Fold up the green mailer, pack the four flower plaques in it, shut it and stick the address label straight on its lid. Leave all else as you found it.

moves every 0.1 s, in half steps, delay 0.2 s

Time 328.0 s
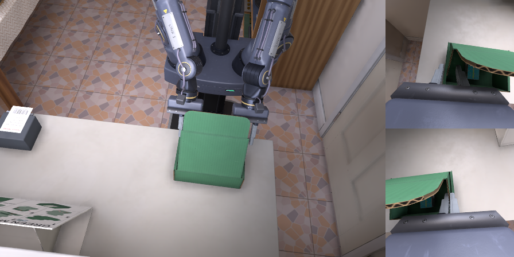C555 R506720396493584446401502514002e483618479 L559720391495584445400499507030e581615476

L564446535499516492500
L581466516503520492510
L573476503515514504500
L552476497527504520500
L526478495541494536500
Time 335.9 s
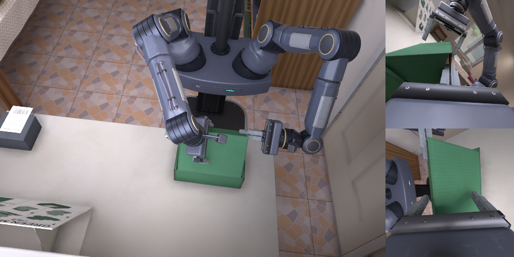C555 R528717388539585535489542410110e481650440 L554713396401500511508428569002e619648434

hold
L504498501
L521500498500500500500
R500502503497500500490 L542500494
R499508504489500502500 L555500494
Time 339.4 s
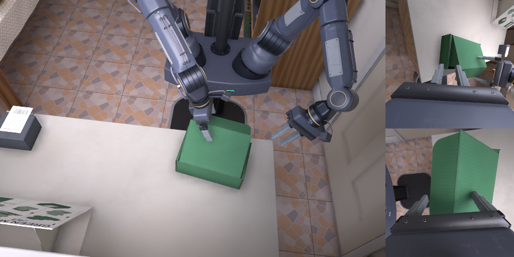C555 R532722410534594495488499401110e473626467 L582708387442581492420444520030e608622459

L500516520500514527505
L501532538496528555500
R500502503502500501500 L506542545495534569500
L504538545491534571500
L502536547493532572500e553594417
L501534546494532568500
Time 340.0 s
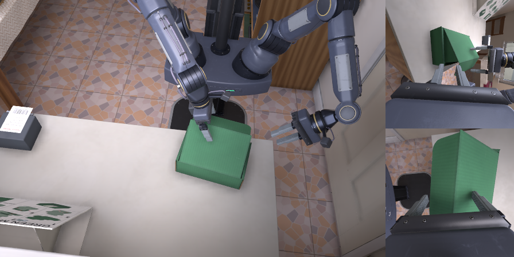C555 R532722410534594495488499401110e474626467 L582714394416554504450420534032e619633447

L492532544494530561500
L482528541496526552500
L464518535496516535500
L448510529498510519500
L441502526
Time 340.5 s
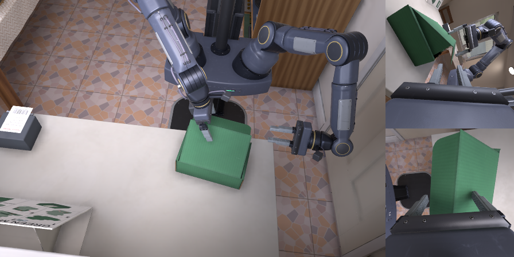C555 R532723410534594495488499401110e474626467 L580723404404505526508410544035e627656432

L439500522
L443498520
L447500518500500500465e475490496
L469500512
hold
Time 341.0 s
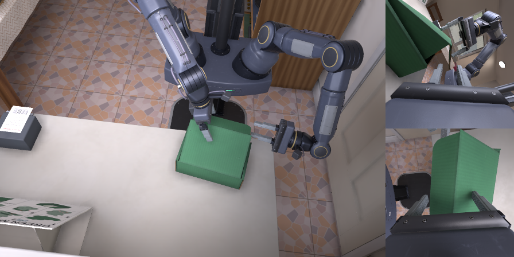C555 R532723410534594495488500401110e474626467 L566724410404500529513411544035e622655430

L499498502
hold
hold
R499496502
R498482496
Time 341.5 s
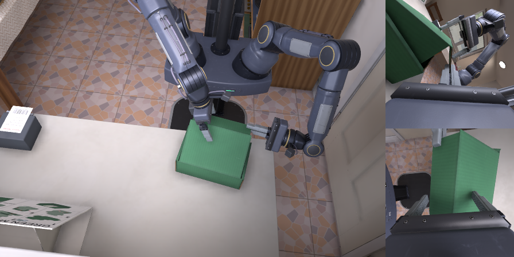C555 R532723410534594495488500401110e474626467 L563724410404500529513411544002e622654430

R497466490
R498462483503502500500
R498466476504506498500 L499500502497500500500
R500476470507510498500 L496500495485500504500
R501484466511512498500 L496498489473500510500
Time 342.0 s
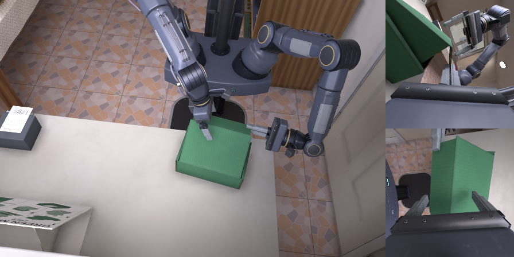C555 R532717407534594497487501401110e474626467 L563724410404500529513411544002e622654430

R503494462514516498500 L494498485464500511500
R503500462512518497500 L493498482464500511500
R503510470510514497500 L493498482464500511500
R502516481507508498500 L492498481464500511500
R502514491506506499500 L493496480464500511500
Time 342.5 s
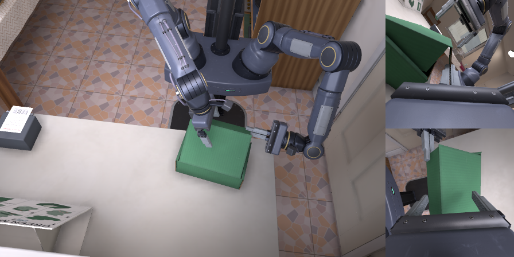C555 R532714397536593502474512404110e476631460 L562724407404500528519426565002e623656430

L493494480467500510500
L494496488480500507500
hold
hold
L499498502499500502500
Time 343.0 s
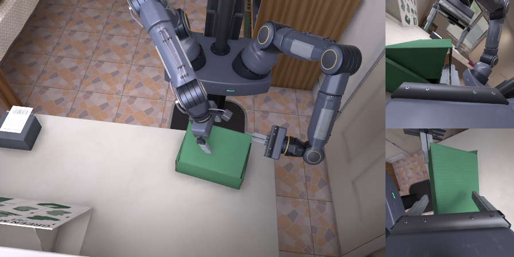C555 R533717395536593504471515405110e477632458 L560723402404501528524446581002e624658429

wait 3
R498498503
L498498503
hold
hold
R499514504501498498500
R499528504
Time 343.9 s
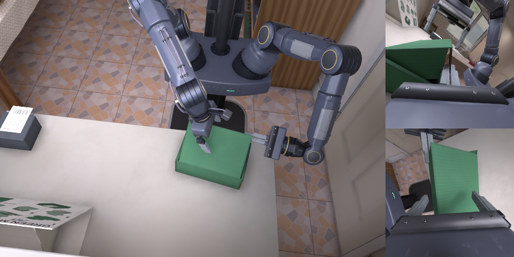C555 R532717395536593504471515405110e477632458 L560723402404501528524446581002e624658429

R498534506501500498500
R500532507501500498497
R499520504500500500500
R500508503497500500500 L499498502499500502511
hold
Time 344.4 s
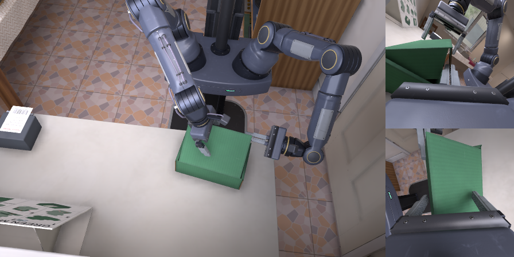C555 R532724396537593505472516405110e476634455 L560723402404501528524446581002e624658429

hold
hold
L499498502
hold
hold
L500498503
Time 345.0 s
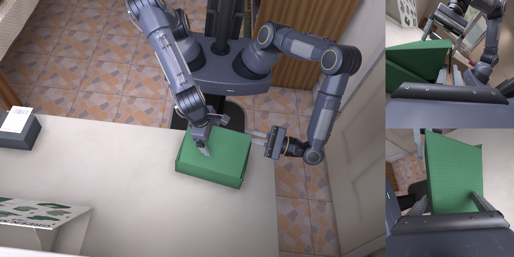C555 R533724396537593504472515405107e476634455 L560723402404500528524447581013e624658429

L504496505
L521496498e500500500
L539498492
L548500486
L550500487
L530498493
L511498498
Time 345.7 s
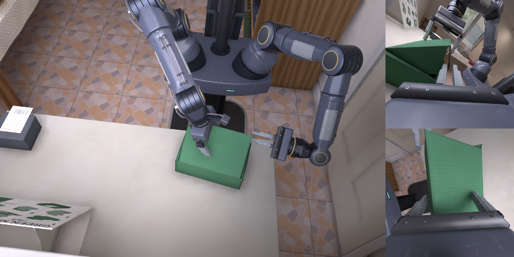C555 R533724396537593504472515405107e476634455 L568723400404500528524447581013e626659429

hold
hold
R497506498492500504488 L504488495507490480487
R496510495484500505483 L507478490516480462500
R496510495484500505500 L510470487519476452500
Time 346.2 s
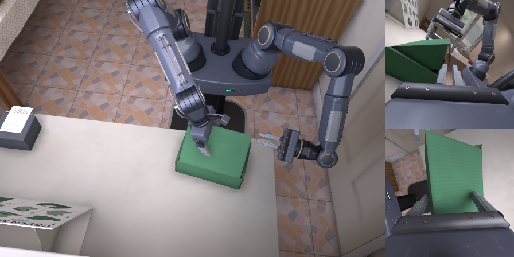C555 R532725396536593503472514405107e477634456 L571723399404504526520444581013e627657431

R496508495486500505500 L510474487519476452500
R497508498489500504500 L509476484519476452500
R500506503489500502495 L508476486520476453500
R502510507488500503500 L507474488520476453500
R501512508486500505503 L503478490520476453500e455444546
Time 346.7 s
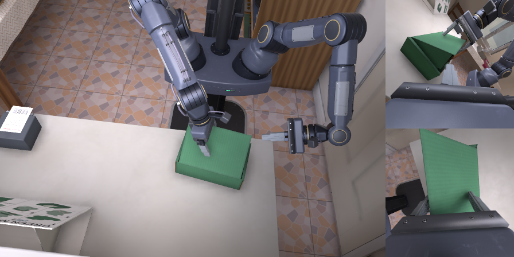C555 R532727395533594491471501404091e477632458 L574716395409541510476432569000e620636444

R501514508489500504500 L492486494518478456500
R503512510492500501505 L481492498517480458500
R502512511494500501500 L468500503516480459500
R503512512497500500506 L455506506514480461500
R501512508499500502500 L443516512514482465500
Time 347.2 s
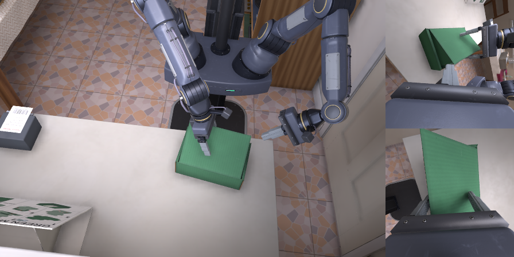C555 R532730396530593481471490405097e479629461 L571713393431572503438439549000e609625455

R503514510499500502500 L432522517514484468500
R503518510499500502500 L426526519514484468500
R503516510499500502500 L431524518513484470500
R501512508 L453516512507490480500
hold
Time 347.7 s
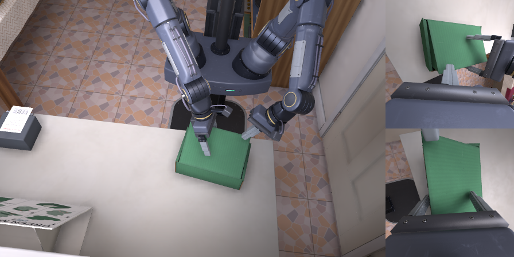C555 R533732397529593477471485405098e481628461 L554719397454589504416455531000e593622457

hold
L502498501500500500500
L500498503
hold
hold
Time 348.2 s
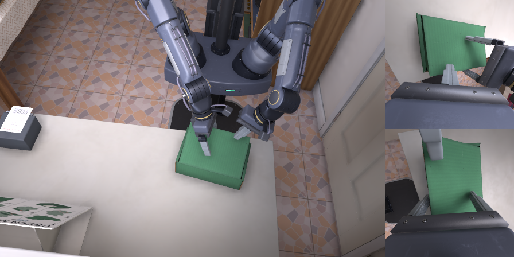C555 R533732397529593476471484405098e481628461 L552719397457590505414458529000e591622458

hold
L500510497
R501506508506500499512 L500520493500498500500
R501504508 L501522496
R503496512 L500516500
R504466525 L499510504
R500430530503500500460 L501510506e491504496
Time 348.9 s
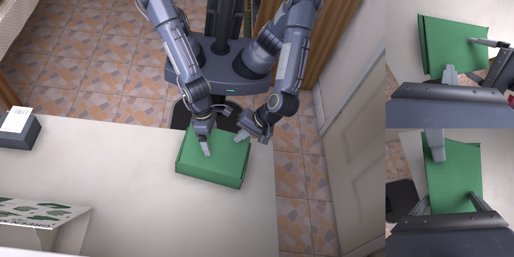C555 R533732398529593477472485405105e481628462 L552723396457590504414458529000e590623455

R486420539504500501460 L501514506
R471430546508500503460 L501520508
R452458557513500510500 L501522508
R439476567518500513460 L502522507
R432488574521500516460 L501522506
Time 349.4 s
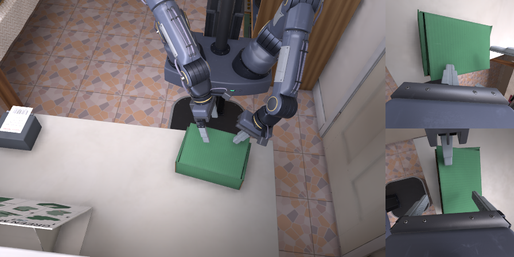C555 R529717407527594481471489405099e476620476 L552727397457590504414458529000e589624454

R434492571521500516460 L501522506
R458496546514500511467 L501522506
R483498520 L501522506
L500522503
L500520503
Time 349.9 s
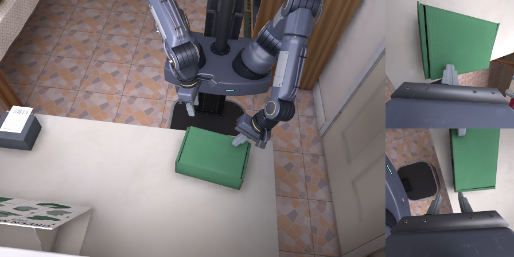C555 R515714422517598495472499404030e472618485 L553732398457590504414458529000e589626451

L500512503
L502500501500500500530
L507470498
L518440493500500503500
L536428482500500507500
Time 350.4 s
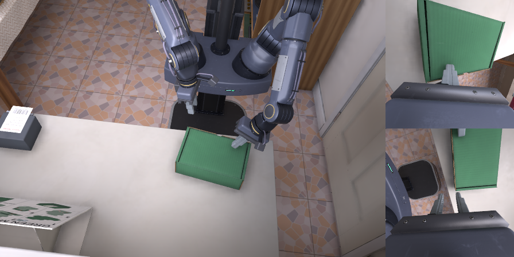C555 R515714422516599495472500404030e472618485 L553735398457590504414458529000e589626451

L556442472497500510500
L569450465498502513500
L572454464498502513500e536506492
L575452464498502513500
L575452464498502513500
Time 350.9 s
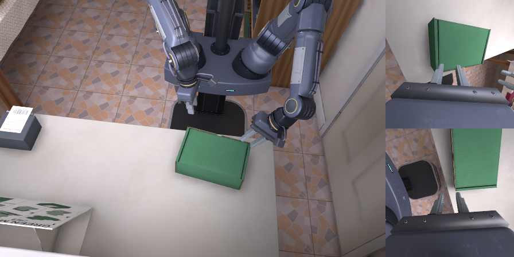C555 R515714422516599495472500404030e472618485 L565720391450587504418451530030e599624454

L572456464499502512500
L568458466497502510500
L544472478
hold
L500498500500500500500
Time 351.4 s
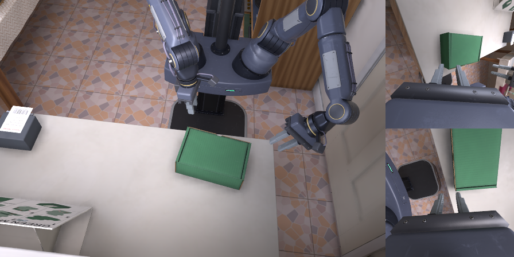C555 R515714422516599495472500404030e472618485 L584708382441581502424444532030e607627450

L499500502
B500499499
B496492490
B489479475
B481466459
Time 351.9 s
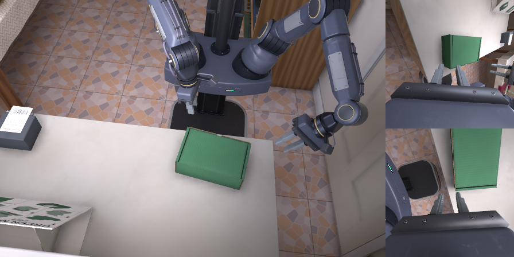C555 R515714422516599495472500404030e471618486 L584708381441581503424444532030e606627450

B475455446
B473451440
B474452442
B477459449
B484471464
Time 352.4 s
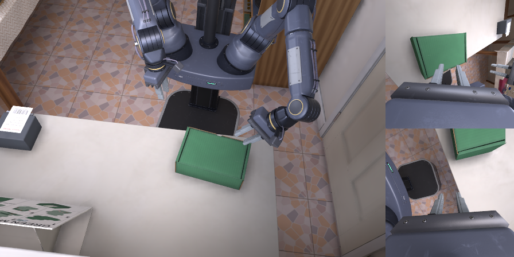C555 R480714443515599492456500410030e447618516 L542708391443581513431444545030e573627456

B492485481
hold
R505500496
hold
hold
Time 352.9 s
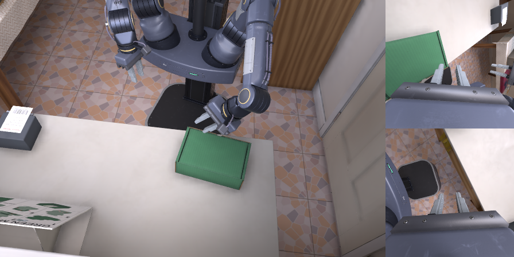C555 R465714455515599491449500414030e440618527 L522708398444581518434444550030e561628459

hold
hold
hold
R498500499500502500500
R492500494497506500500
R483502482494512501500
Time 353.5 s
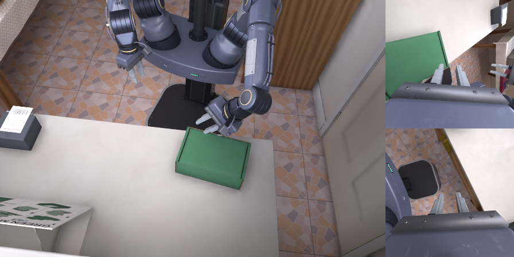C555 R465714455515599491449500414030e440618527 L522708398444581518435444550030e561627459

R472506471492520501500
R461508458487530500500
R450510450484538501500e488508486
R436510442480544500500e485510484
R422510434477550500500e484512481
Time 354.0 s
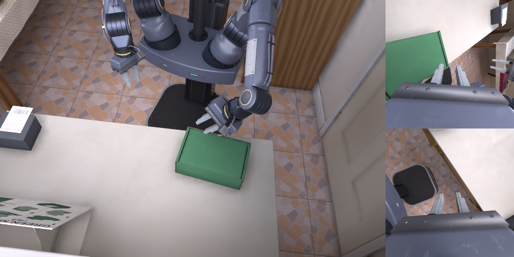C555 R458716447512598482434494425030e439619524 L522708398444581517435444550030e561627459

R410508430474554498500e486514479
R399506429471558496500e483516480
R383506429465562494500e480516477
R373502432460562493500e478518476
R365500436458562489500e475522476
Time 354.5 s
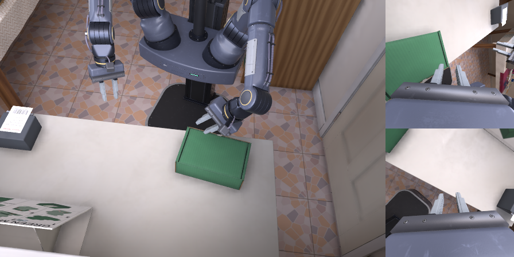C555 R436719429499591458407484466030e434623519 L522708398444581517435444550030e561627459

R361496445455560486500e472526477
R356492455452558484500e470526477
R358488466450554480500e468528479
R362488477448548476500e468530479
R367488487446542475500e466534479
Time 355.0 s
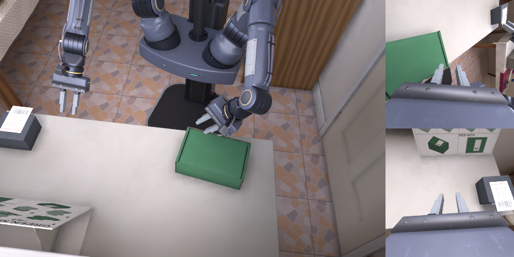C555 R401718415480571433403494523030e427629514 L522708398444581517435444550030e561627459

R378490499447534470500e466536482
R392490511450526467500e464538485
R404494521452518464500e461540488
R418498529456512462500e462540491
R436504535462506461500e462540494
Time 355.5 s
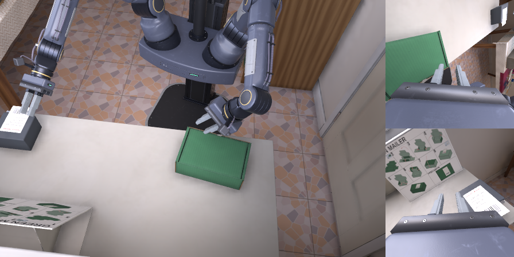C555 R369716413471543415419536546030e417638511 L522708398444581517435444550030e562627459

R449508542464500458500e462542497
R460512550469496454500e463542500
R473518552476490455500e465540504
R484518555482488454500e466538505
R492522557485488454500e470538507
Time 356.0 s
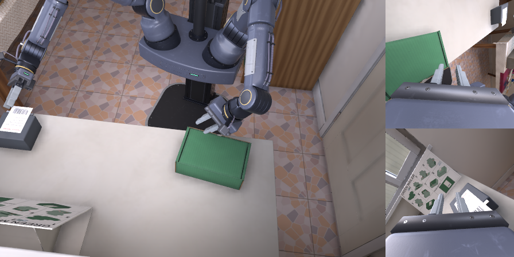C555 R354719423481524405441575531030e408648511 L522708398444581518435444550030e561627459

R498522559489488454500e472536507
R502522557494486458500e474534508
R506518552496486462500e477530508
R508520549499488464500e482526507
R509514542501490468500e485522506
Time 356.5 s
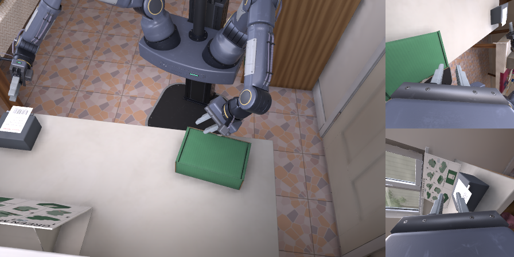C555 R353725438501519402473595518030e401656513 L522708398444581517435444551030e561627459

R510512537500492473500e487520508
R507510530500494480500e488516506
R506506522501494486500e493512502
R503502512502496491500
R504500505
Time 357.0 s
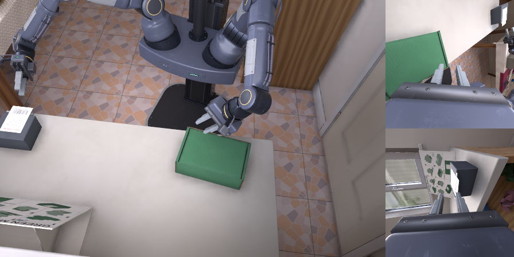C555 R354729447513517402495598517030e398660514 L521708398444581517435444551030e561627459

hold
hold
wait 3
R504496501
hold
hold
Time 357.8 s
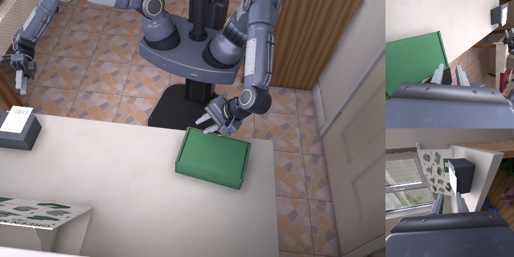C555 R355729448515517403498598517030e398660515 L521708398444581517435444550030e561627459

hold
R503512490
R504524475
R505530466
R507524468499500502500
R508518466
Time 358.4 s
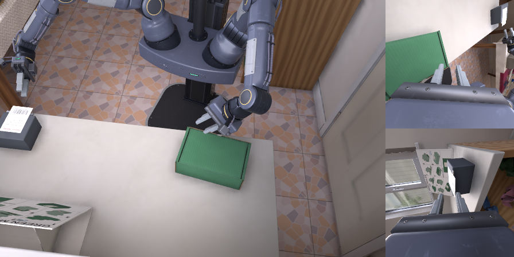C555 R355732445515517403498598517030e397664512 L522708398444581517435444550030e561627459

R507512460
R508508456
R507504460
R506502475
hold
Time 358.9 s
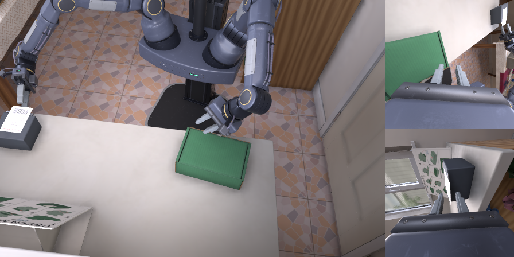C555 R357737434515517403497599517030e398668508 L522708398444581517435444550030e561627459

hold
R502498504500500500470
hold
R502498501
hold
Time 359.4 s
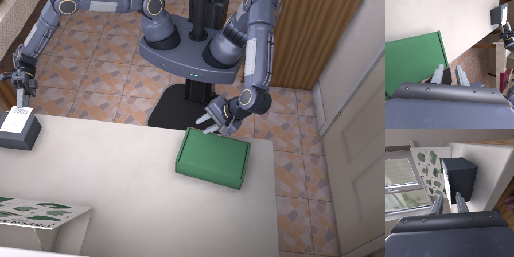C555 R357737432515517403497599517023e398669507 L522708398444581517435444550030e561627459

hold
R502502501
hold
hold
R503504502
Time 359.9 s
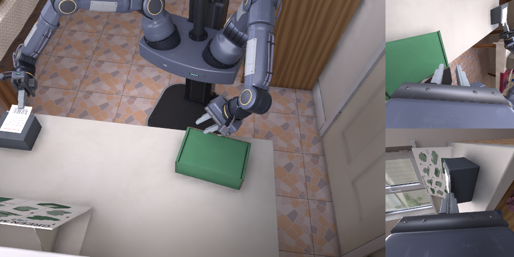C555 R357736432515515402498599515000e398668507 L522708398444581517435444551030e561627459

R502494507
R503482512
R502470517
R504464518
R504464515
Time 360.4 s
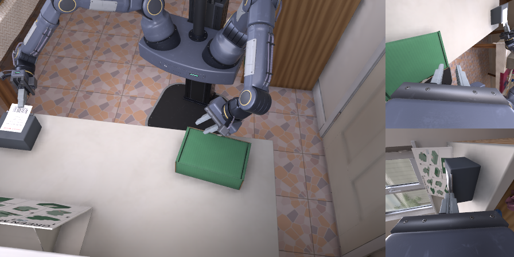C555 R357733434515517403498599517000e399665508 L522708398444581517435444550030e562627459

R504460515502498501500
R504454518
R504448518
R503464512
R502484504
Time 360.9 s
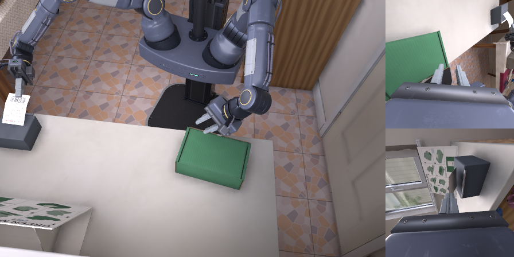C555 R358722438515518403497598517000e402656512 L522708398444581518435444550030e561627459

hold
hold
R548492483 L531508478500492490500
R594488465 L560516453501484478500
R626488452500502500500 L578520439502480474500
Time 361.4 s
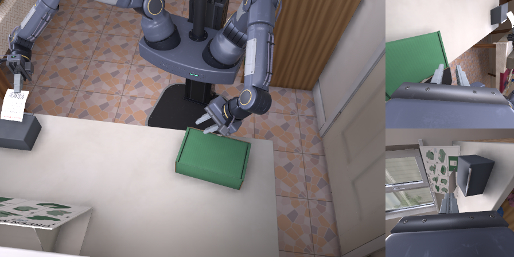C555 R360720437515518403497598517000e403653512 L523709397446582516432445549030e561628459

R630492453 L577520441500480473500
R629494455500502500500e548458483 L573520443500480473500
R631496456498504499500e547464480 L574520441500480473500
R630498457e543472480 L574522441500480473500
R628496459501504498500e543476480 L568518446501482476500
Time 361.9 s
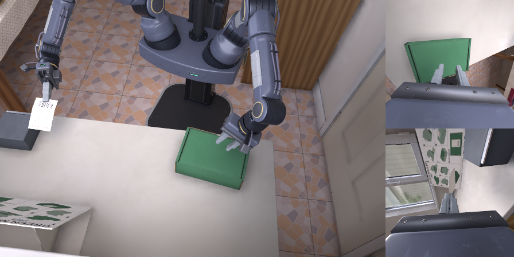C555 R393719425513517402498599517000e416641509 L543714381465593510414463535030e559635450

R632494457e545480474 L545510466499488484500
R630496460501502498500e546486469 L518504489
R628496463498504499500e549490464 L502498501498498499500
R633496463498504499500e556494459
R629496465500504500500e562496457
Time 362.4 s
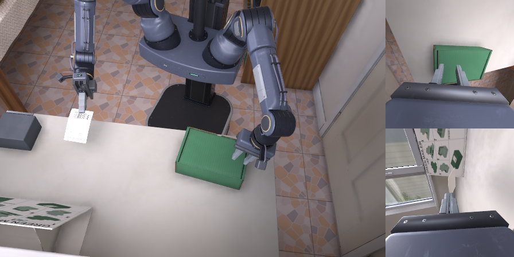C555 R427718414510517402500599517000e428636502 L552717374475596507407474527030e558641445

R634496465501504498500e569496455
R630496470500504497500e574500455
R632496471500504497500
R630496473498506499500
R634494475498506499500 L500498503
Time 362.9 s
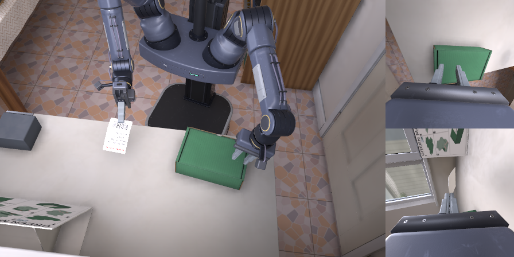C555 R461718405507517402501598517000e446635491 L552717373475597507407474526030e558641445

R633496480501506498500e599508472
R630496483501506498500e600510480
R632496487500506497500e599514485
R633498490500506497500
R635504494498506499500
